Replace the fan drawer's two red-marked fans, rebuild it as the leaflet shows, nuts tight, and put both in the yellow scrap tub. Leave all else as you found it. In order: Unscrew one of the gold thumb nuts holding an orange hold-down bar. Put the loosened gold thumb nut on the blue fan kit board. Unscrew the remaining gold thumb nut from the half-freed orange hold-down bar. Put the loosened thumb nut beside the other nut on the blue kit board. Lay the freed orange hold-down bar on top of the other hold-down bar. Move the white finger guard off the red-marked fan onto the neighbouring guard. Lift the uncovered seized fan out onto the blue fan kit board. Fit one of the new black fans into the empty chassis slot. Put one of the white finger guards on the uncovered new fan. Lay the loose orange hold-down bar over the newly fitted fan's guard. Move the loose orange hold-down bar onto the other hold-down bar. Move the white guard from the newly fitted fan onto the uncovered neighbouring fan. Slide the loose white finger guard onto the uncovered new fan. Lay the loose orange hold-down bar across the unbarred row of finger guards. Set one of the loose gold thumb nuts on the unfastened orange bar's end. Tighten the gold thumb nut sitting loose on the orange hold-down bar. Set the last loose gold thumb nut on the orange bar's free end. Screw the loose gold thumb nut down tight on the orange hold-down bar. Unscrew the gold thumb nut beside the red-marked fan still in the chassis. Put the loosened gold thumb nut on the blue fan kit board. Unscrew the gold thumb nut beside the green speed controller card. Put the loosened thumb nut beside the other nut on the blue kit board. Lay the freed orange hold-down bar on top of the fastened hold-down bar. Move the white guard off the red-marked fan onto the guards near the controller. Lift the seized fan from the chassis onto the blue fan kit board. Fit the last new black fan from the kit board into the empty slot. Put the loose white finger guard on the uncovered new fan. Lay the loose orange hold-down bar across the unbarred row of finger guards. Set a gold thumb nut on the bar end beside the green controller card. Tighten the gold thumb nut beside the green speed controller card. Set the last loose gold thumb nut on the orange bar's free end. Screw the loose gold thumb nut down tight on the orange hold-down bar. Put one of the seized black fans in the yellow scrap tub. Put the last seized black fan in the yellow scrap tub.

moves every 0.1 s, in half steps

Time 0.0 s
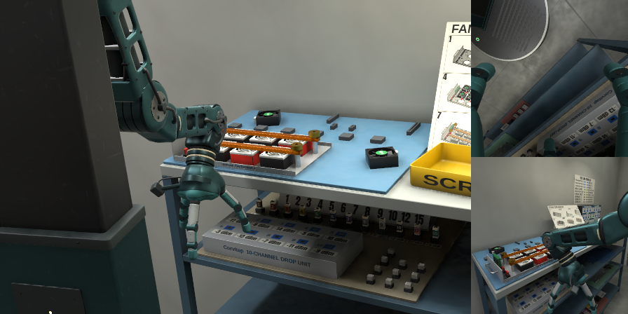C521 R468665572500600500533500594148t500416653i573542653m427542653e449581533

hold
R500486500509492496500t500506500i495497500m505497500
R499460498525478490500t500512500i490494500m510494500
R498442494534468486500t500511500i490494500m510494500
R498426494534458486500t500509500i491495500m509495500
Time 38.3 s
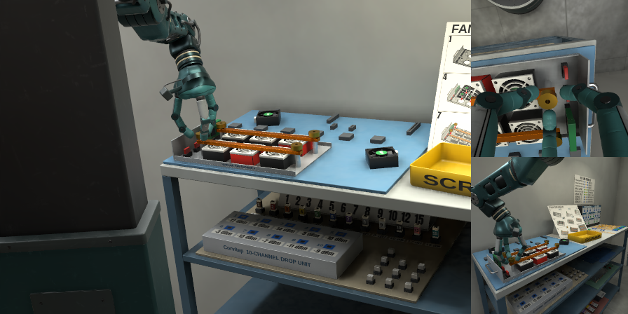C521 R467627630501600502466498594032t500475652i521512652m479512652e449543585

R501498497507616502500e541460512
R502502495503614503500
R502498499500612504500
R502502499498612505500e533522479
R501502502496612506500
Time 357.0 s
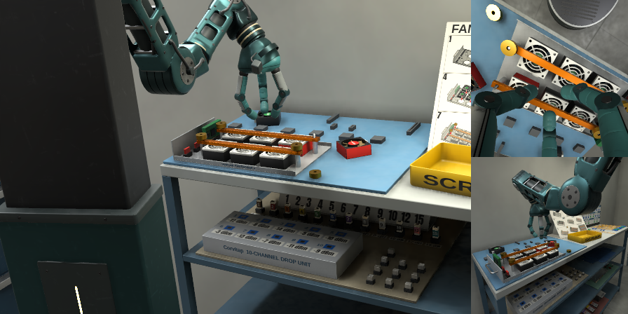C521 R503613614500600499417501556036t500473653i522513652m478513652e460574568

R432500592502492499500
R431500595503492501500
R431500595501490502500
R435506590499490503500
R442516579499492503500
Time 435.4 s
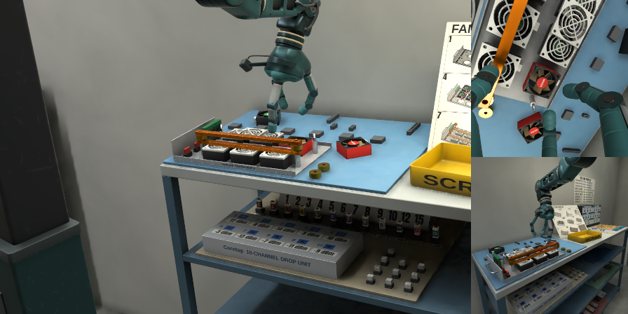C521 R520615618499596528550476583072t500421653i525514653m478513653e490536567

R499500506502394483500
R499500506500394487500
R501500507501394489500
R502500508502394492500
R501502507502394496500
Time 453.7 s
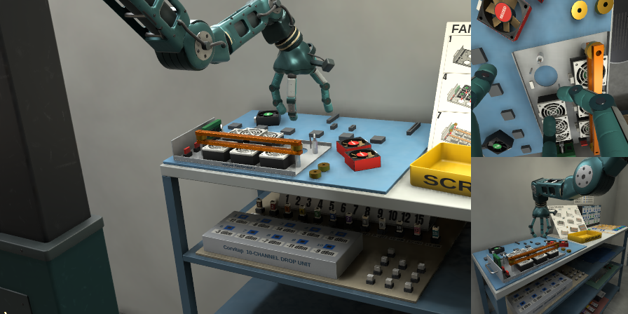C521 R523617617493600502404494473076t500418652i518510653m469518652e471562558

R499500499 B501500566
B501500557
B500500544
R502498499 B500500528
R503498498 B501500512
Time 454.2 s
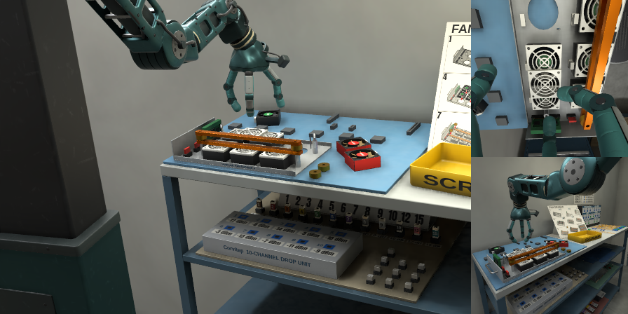C521 R498616633493600501411494455076t500418652i518510653m468518652e458562565

R505500496500502500500 B510500504
B524500505
B540500511
B550501515
R503508515 B555501516
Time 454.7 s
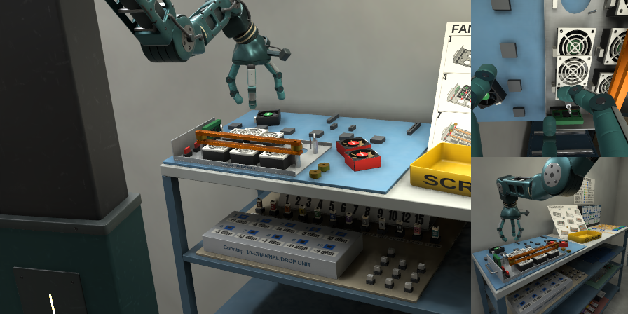C521 R500616651493600501412494453076t500418652i518510653m468518652e461562579

B550501514
B539501511
B523500507
hold
hold
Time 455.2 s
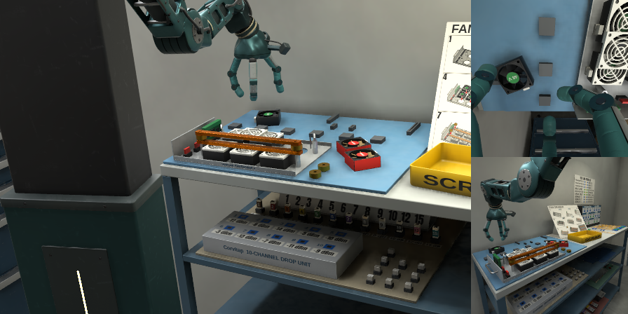C521 R501617668493600500413494451076t500418652i518510653m468518652e465561597

hold
hold
hold
hold
hold
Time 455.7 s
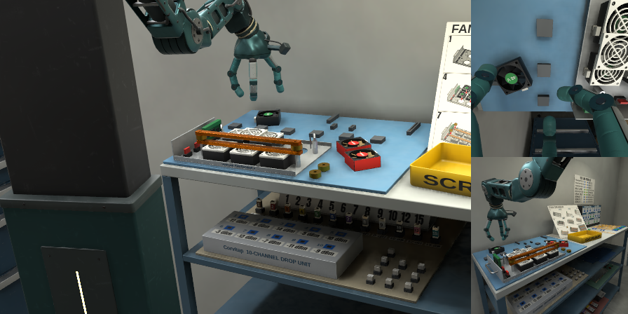C521 R501617667493600500413494451076t500418652i518510653m468518652e465562596

hold
hold
hold
B500500499
B500500491
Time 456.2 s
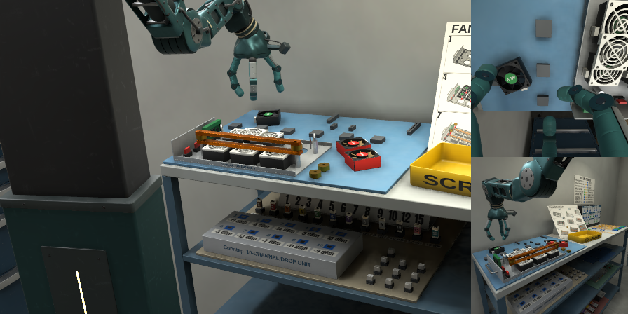C521 R501616667493600500413494451076t500418652i518510653m468518652e465562596

B500500475
B500500456
R505498497 B501500442
B501500436
B501500438
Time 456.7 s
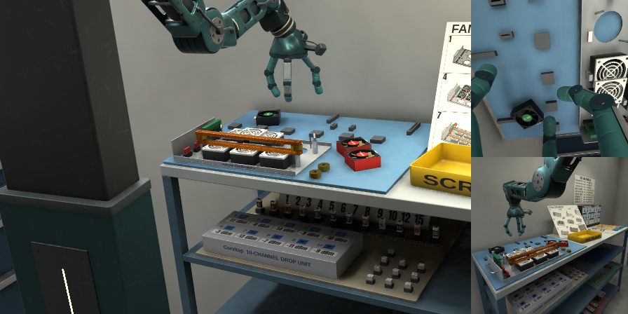C521 R526616653493600502406494467076t500418652i518510653m468518652e476562591

R500502500 B500500447
B500500462
B500500482
R496498502
R496500505
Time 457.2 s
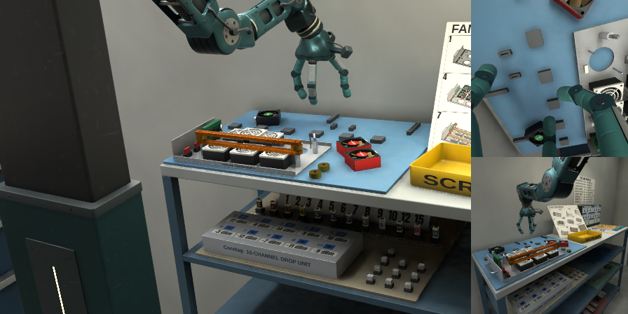C521 R537616644493600502403494476076t500418652i518510653m468518652e484562586

R497500503
hold
hold
hold
R493500508500530500500t500516500i517510494m497502494
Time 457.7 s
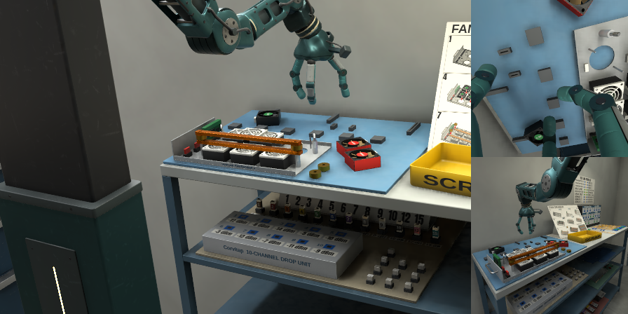C521 R537616644493600502403494478076t500419652i518510653m469518652e483562587

R487500518502562501500t500522500i512507486m502499486
R484500528504588501500t500523500i509505486m503498487
R484500531503600503500t500518500i505503495m501500494
R487498528503590503500t500514500i501501497m500500497
R489498522505574504500t500512499i500500498
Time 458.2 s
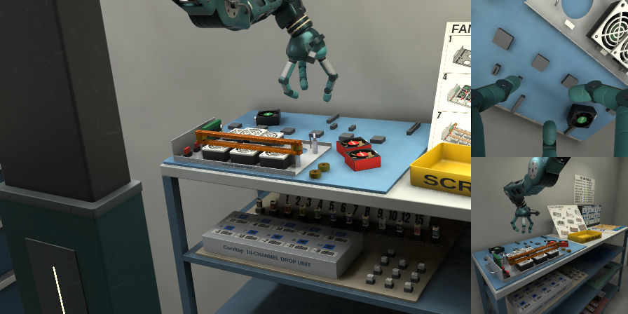C521 R533617651496599510415491551062t500450653i529517640m471517639e485551598

R490500518503564505500t500512493
R489498519508570507500t500512489
R484498525519590506500t500510488
R479502527528604508500t500505493
R479502527529608512500t500503498i498499499m503499499
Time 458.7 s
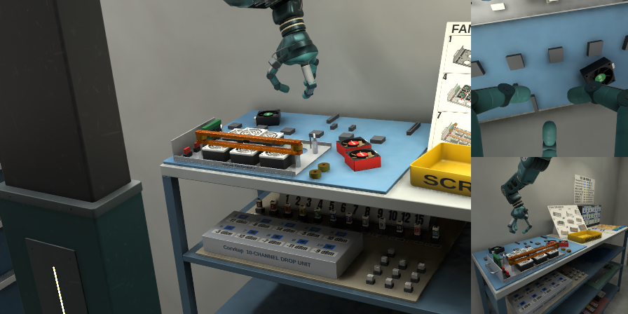C521 R529616658502597524466478592051t500466640i529516638m471517638e489535607

R481500528528608519500t500504501i493496496m508495496
R481498528526606525500t500500499i501500500m500500499
R482500530524604531500t500500498m498501501
R481502531523604535500
R483498533522604539500t500500499
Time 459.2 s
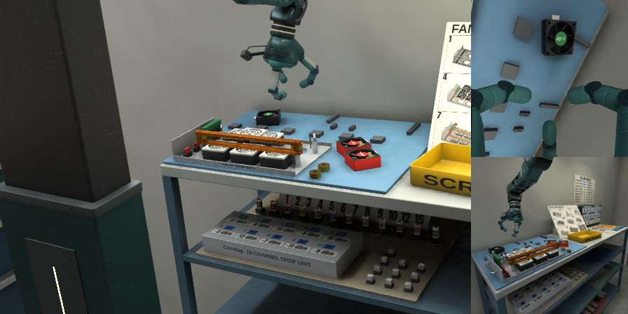C521 R524616666512591539559462571049t500467639i528516637m472516637e493534605

R483500533518602544500
R483500533515600547500e512508486
R484498534511602552500e504514483
R484502531510604553500e495548475
R486502532510604553500e482568466
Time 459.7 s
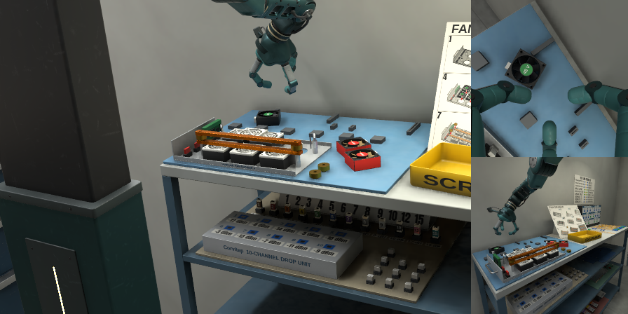C521 R519616675509592538597500477050t500467638i529517638m472516638e494539601

R483504533511602552500e465588454
R483502533517602548500e449598449
R480500533519602545500
R478500531520604544500
R481506531519600542500
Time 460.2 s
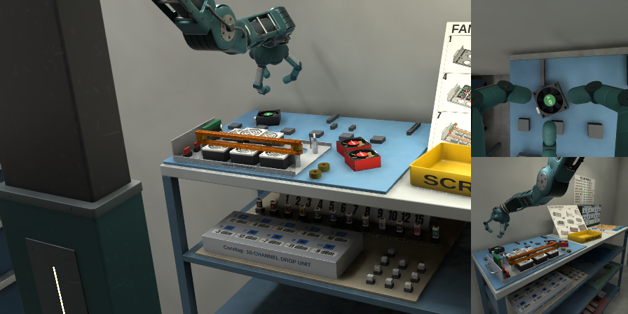C521 R515616683506590543542537417050t500467638i529517638m472516638e482560590

R484516528517592541500
R488530524517572533500
R493544515511540518500
R499542504505516507500
R503524500
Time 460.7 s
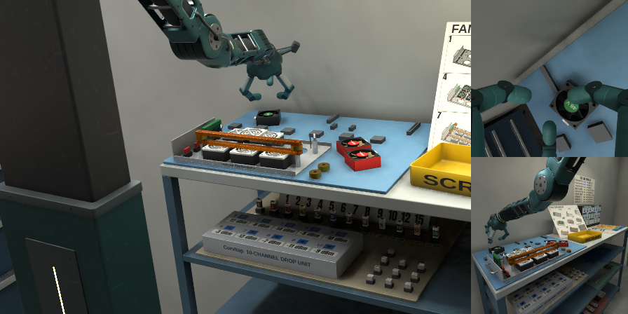C521 R512625688508587549485550415050t500467638i529517638m472516638e474564589

R501506498500502497500
R498500499
hold
hold
Rt500513503i500500505m501500505
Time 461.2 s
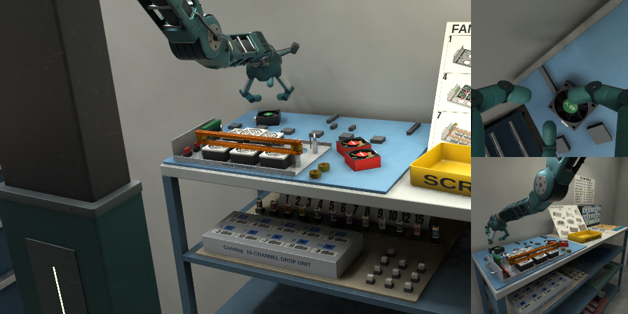C521 R512625688509587549485550415049t500467638i529517638m472516638e474564589

Rt500513507m500500505
Rt500514506i500500505m499501505
Rt500516502i503502505m496502505
Rt500515500i504502505m495503505
Rt500510500i505503505m495503505
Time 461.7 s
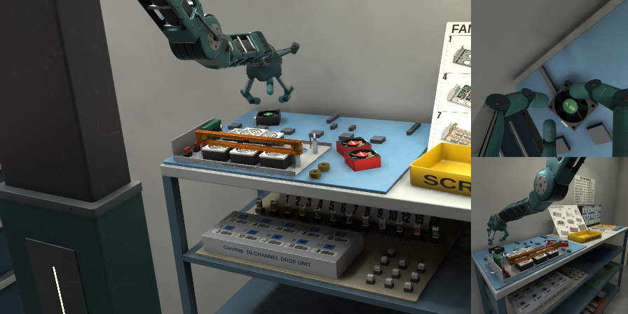C521 R512625688509587549485550415040t500492644i533519647m467519647e474564589

Rt500504501i506503504m494503504
Rt500500502i506504504m494504504
Rt500497505i506504504m494504504
Rt500494506
Rt500494505
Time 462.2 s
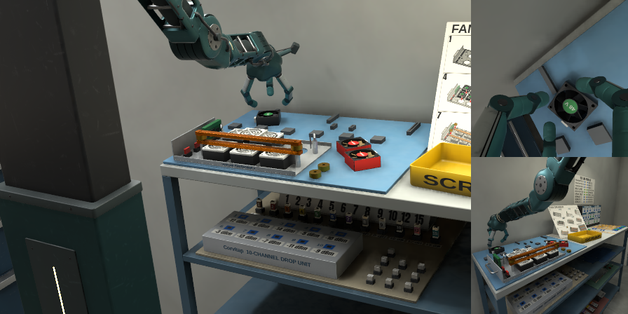C521 R512625688509587549485550415054t500489650i541524652m459524653e474564589

hold
hold
R494508500
R489518501502498501500
R490524502
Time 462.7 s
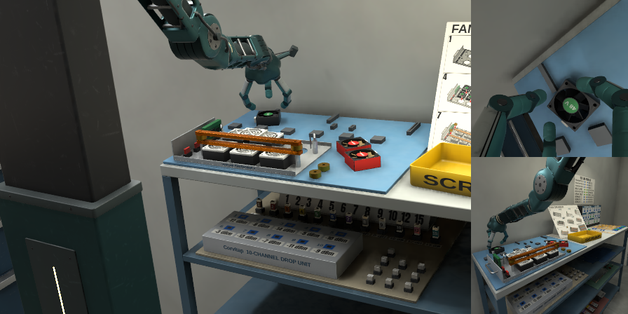C521 R510628688508586550486550415056t500487652i541524652m458524653e474564590

R496526502
R499528502
R501526498
R501516498
hold
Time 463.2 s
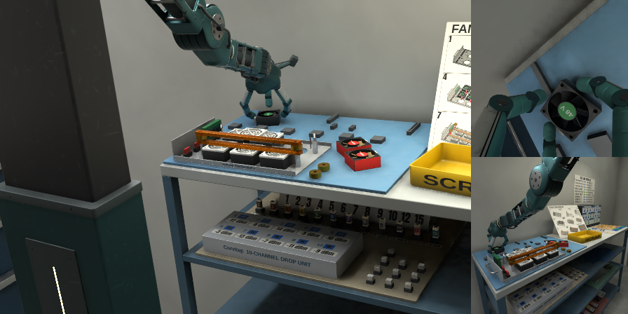C521 R510633688508586550486550415056t500487652i541524652m458524653e476560593

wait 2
Ri493496500m508496500
hold
Ri493496500m508496500
Ri493496500m508496500
Ri493496500m508495499
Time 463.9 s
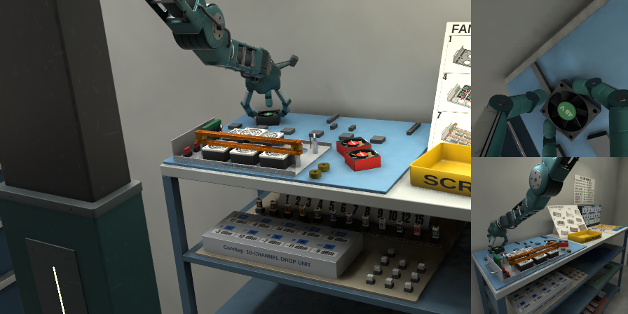C521 R510633688508586550486550415048t500487652i537521653m464521653e476560594

hold
Ri493496499
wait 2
R501484498498498499500
R500470497498494496500
R502462494497492495500
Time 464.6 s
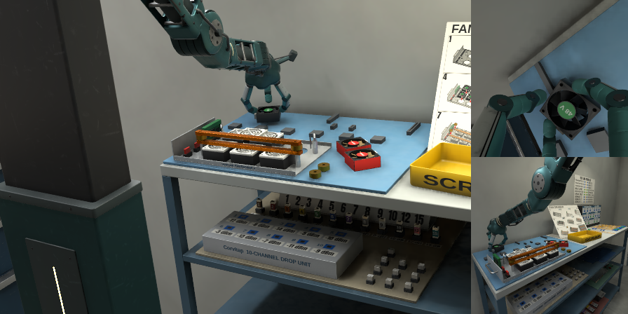C521 R510630688508587549488550414048t500487652i537521654m464521654e475563591

R504460483492476485500
R507460467483452470500
R512472452475430458500
R516484445471416451500
R515492442469408453500
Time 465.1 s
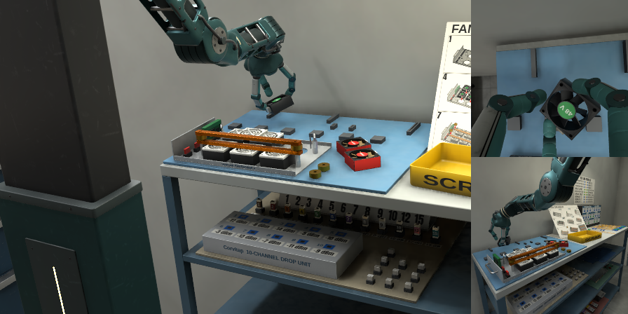C521 R513622677514591538550527417048t500487652i537521654m464521654e477565586

R515496442467404456500
R514498444464404459500
R514498444462402462500
R513498442459402465500
R511498444458402469500
